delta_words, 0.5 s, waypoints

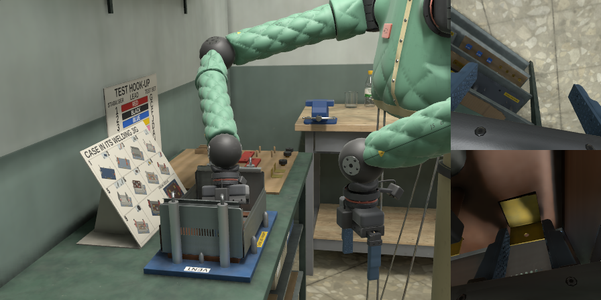R -17 514 1191, -1 93 -36, 97 -8 -24, 39. L 253 481 961, 0 100 0, 18 0 -98, 110. Base. Camera 583, -1 24 97, 100 4 0

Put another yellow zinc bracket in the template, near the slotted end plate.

R right 1 down 8 near 2 tipaway 5 tipleft 3 close 38 L right 0 tipaway 0 B500500500
